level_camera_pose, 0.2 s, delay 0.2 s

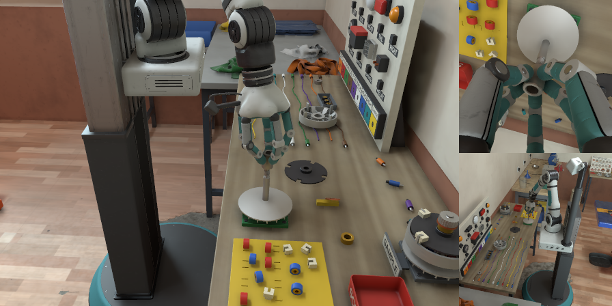R 78 413 690, 15 98 -17, 73 1 69, 19, tips 0 -17 146, 16 -5 146, 10 14 147, -11 14 146, -18 -6 147. Base. Camera 565, 0 51 86, 100 0 0
R519603423515598483573501569019t500500500i500500500m500500500r500500500l500500500 B500500500

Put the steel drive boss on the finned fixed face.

R519612423517596479573502569004t500511494i484504491m491487492r507489493l515505492
